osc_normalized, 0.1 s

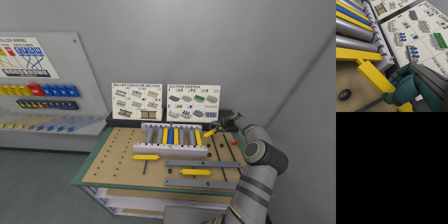R 618 -131 111, 0 0 -100, 83 56 0, 25, tips 12 21 104, 18 58 105, 3 59 105. Base. Camera 27 163 715, 80 5 -60, 6 -100 0

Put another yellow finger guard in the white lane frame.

[-0.020, 0.080, 0.033, -0.008, -0.003, 0.118, 0.74, 0.000, 0.000, 0.000, 0.000, 0.000, 0.000, 0.000, 0.000, 0.000, 0.000, 0.000, 0.000]
